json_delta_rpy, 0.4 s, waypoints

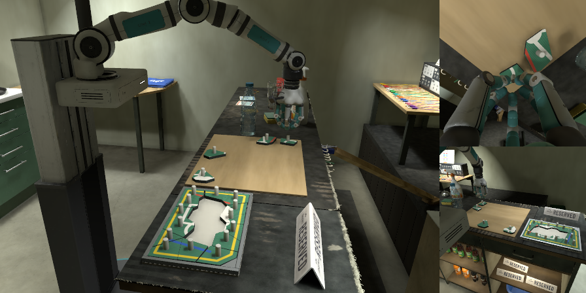R 738 181 88, 0 -1 -100, 22 98 -1, 24, tips 0 -20 146, 19 -6 147, 12 16 146, -12 16 146, -18 -6 146. Base. Camera 614 -1094 505, -11 92 -38, 99 12 0

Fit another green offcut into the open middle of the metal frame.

{"arm": {"position": {"x": 3.5, "y": 8.7, "z": 0.9}, "rotation": {"roll": 0.2, "pitch": -0.2, "yaw": 0.4}, "thumb": {"thumb_x": 0.0, "thumb_y": 0.3, "thumb_z": 0.3}, "index": {"index_x": 0.1, "index_y": -0.1, "index_z": 0.0}, "middle": {"middle_x": -0.2, "middle_y": -0.2, "middle_z": 0.1}, "ring": {"ring_x": 0.3, "ring_y": -0.3, "ring_z": 0.1}, "little": {"little_x": -0.3, "little_y": 0.0, "little_z": 0.1}}}
